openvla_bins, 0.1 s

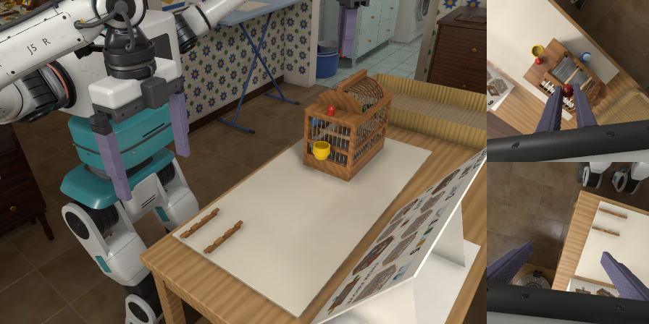R -145 11 633, 5 83 55, 54 -49 69, 128. L 265 -296 1016, 4 84 55, -16 -53 83, 20. Base. Camera 670, -5 -83 -55

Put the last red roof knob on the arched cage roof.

128 128 128 128 128 128 255 144 121 139 127 120 123 0 128 128 128
